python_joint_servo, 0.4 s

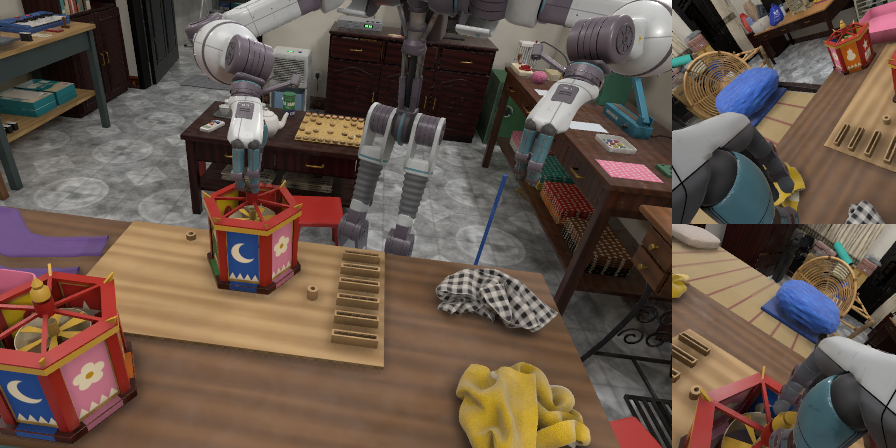R joints 71 39 -65 99 -132 64 -145, 759 -74 235, 3 6 -100, 92 38 5, 14, tips 21 41 153, 30 78 155, 6 74 154. L joints 81 85 -71 117 72 -56 27, 601 438 345, 0 -1 -100, -99 17 0, 17, tips 21 -39 153, 30 -76 154, 6 -76 154. Torso joints 550. Camera 1465 425 694, -77 -33 -54, -44 89 8
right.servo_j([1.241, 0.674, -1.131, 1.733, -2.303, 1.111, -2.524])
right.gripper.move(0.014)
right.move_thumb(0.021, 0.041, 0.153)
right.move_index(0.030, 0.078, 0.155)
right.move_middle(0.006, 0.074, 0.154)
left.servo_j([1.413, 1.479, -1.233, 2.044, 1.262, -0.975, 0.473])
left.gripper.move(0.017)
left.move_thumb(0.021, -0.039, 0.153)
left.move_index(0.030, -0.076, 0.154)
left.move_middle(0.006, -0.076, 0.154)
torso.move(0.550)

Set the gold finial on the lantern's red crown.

right.servo_j([1.236, 0.673, -1.134, 1.729, -2.310, 1.103, -2.524])
right.gripper.move(0.000)
right.move_thumb(0.023, 0.055, 0.149)
right.move_index(0.030, 0.067, 0.151)
right.move_middle(0.006, 0.071, 0.153)
left.servo_j([1.413, 1.478, -1.233, 2.042, 1.263, -0.975, 0.473])
left.move_index(0.029, -0.076, 0.154)
left.move_middle(0.006, -0.077, 0.155)
